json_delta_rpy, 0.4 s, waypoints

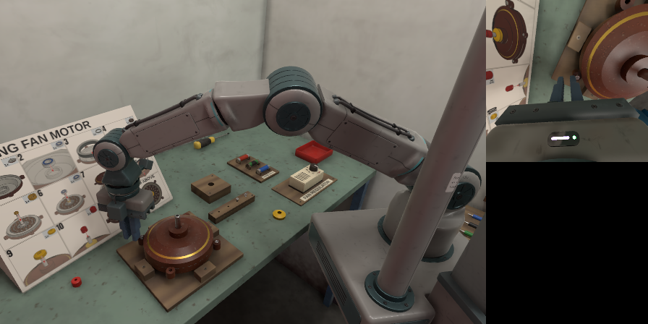R 159 663 62, -1 0 -100, -38 -93 0, 12. Camera -416 515 590, 85 -16 -51, -16 -99 5

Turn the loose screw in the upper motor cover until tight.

{"arm": {"position": {"x": 13.9, "y": -6.3, "z": -0.4}, "rotation": {"roll": -0.2, "pitch": 0.1, "yaw": -0.1}}}
